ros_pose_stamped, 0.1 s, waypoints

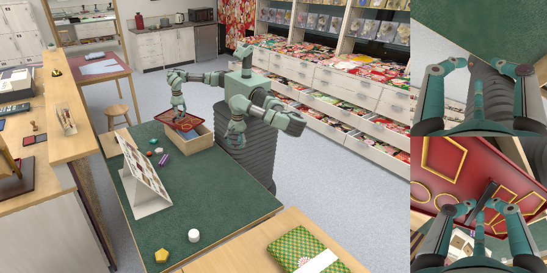R 439 -179 177, 0 -1 -100, -35 94 -1, 19, tips 0 -13 148, 16 12 149, -15 12 148. L 330 331 200, 0 1 -100, 89 -46 0, 50, tips 0 33 146, 28 -17 147, -29 -16 146. Base. Camera 998 1226 972, -39 -74 -55, -87 49 -4
right_pose: {position: {x: 0.4388, y: -0.1795, z: 0.1769}, orientation: {x: 0.177, y: -0.984, z: 0.003, w: 0.000}}
right_gripper: {position: 0.0186}
right_thumb: {thumb_x: 0.0000, thumb_y: -0.0132, thumb_z: 0.1485}
right_index: {index_x: 0.0156, index_y: 0.0119, index_z: 0.1487}
right_middle: {middle_x: -0.0150, middle_y: 0.0121, middle_z: 0.1482}
left_pose: {position: {x: 0.3301, y: 0.3310, z: 0.1998}, orientation: {x: -0.855, y: -0.519, z: -0.002, w: 0.003}}
left_gripper: {position: 0.0500}
left_thumb: {thumb_x: 0.0000, thumb_y: 0.0332, thumb_z: 0.1464}
left_index: {index_x: 0.0284, index_y: -0.0166, index_z: 0.1466}
left_middle: {middle_x: -0.0285, middle_y: -0.0164, middle_z: 0.1463}
base: {forward: 0.0000, left: 0.0000, turn_left: 0.000}

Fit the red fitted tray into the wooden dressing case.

right_pose: {position: {x: 0.4182, y: -0.1335, z: 0.1775}, orientation: {x: 0.051, y: -0.999, z: 0.003, w: 0.001}}
right_gripper: {position: 0.0033}
right_thumb: {thumb_x: 0.0000, thumb_y: -0.0006, thumb_z: 0.1428}
right_index: {index_x: 0.0140, index_y: 0.0042, index_z: 0.1470}
right_middle: {middle_x: -0.0127, middle_y: 0.0041, middle_z: 0.1460}
left_pose: {position: {x: 0.3301, y: 0.3308, z: 0.1999}, orientation: {x: -0.857, y: -0.516, z: -0.001, w: -0.001}}
left_gripper: {position: 0.0501}
left_thumb: {thumb_x: 0.0000, thumb_y: 0.0339, thumb_z: 0.1464}
left_index: {index_x: 0.0283, index_y: -0.0167, index_z: 0.1466}
left_middle: {middle_x: -0.0294, middle_y: -0.0168, middle_z: 0.1466}
base: {forward: 0.0001, left: 0.0002, turn_left: 0.000}
